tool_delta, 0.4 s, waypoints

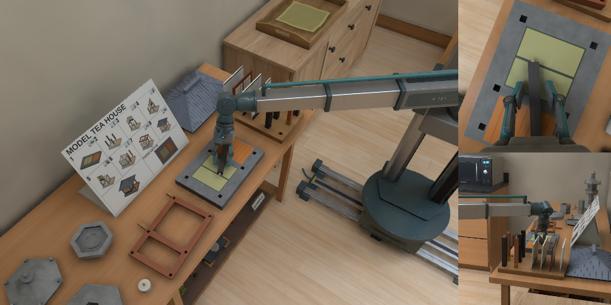R -30 1134 869, -7 90 -42, -98 0 18, 40. Base. Camera 1182, 0 78 63, 100 0 0

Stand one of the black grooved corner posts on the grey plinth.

R518499501499447500500
